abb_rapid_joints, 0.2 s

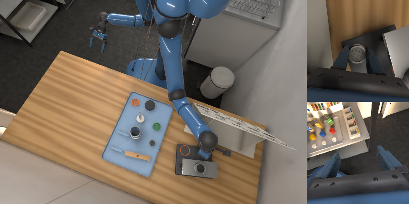R joints 21 -24 125 37 -75 124, 402 -199 729, 58 40 -71, 56 -83 -1, 94. L joints 81 38 89 -14 -108 -149, 122 811 897, -18 34 -93, 88 47 0, 45. Torso joints 544. Base. Camera 428 665 1761, -20 -26 -95, -89 46 6
T_ROB_R: MoveAbsJ [20.7,-24.0,125.2,36.9,-74.9,124.2], vmax, fine, tool0;
T_ROB_R: g_MoveTo 94.0;
T_ROB_L: MoveAbsJ [81.1,37.5,89.3,-13.7,-108.1,-149.4], vmax, fine, tool0;
T_ROB_L: g_MoveTo 44.8;
Set_torso [543.6];
Set_base [0.0,0.0,0.0];

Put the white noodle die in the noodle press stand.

T_ROB_L: MoveAbsJ [81.1,37.2,89.1,-13.7,-107.5,-149.2], vmax, fine, tool0;
T_ROB_L: g_MoveTo 34.8;
Set_base [0.0,0.2,0.0];
